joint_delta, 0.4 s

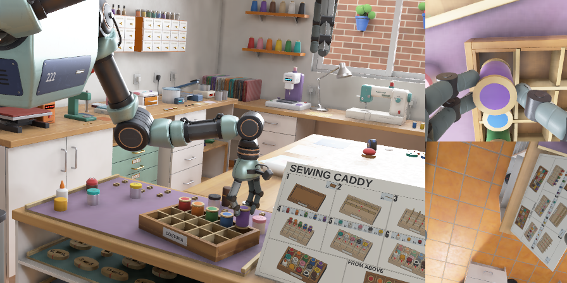R joints 108 -22 7 7 -114 -66, 625 3 1413, 0 0 -100, 0 100 0, 126, tips 0 -75 146, 12 74 147, -12 74 147. L joints 12 22 90 22 -102 53, 480 372 951, 0 1 -100, -60 -80 0, 30, tips 0 24 145, 12 -23 146, -12 -22 147. Torso joints 882. Base. Camera 581 -1020 1436, -14 97 -21, 98 16 7

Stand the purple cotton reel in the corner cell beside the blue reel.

R500500501500500500500t500500500i500500500m500500500 L491487461483549486485t500488496i500508498m500509497 B500500500
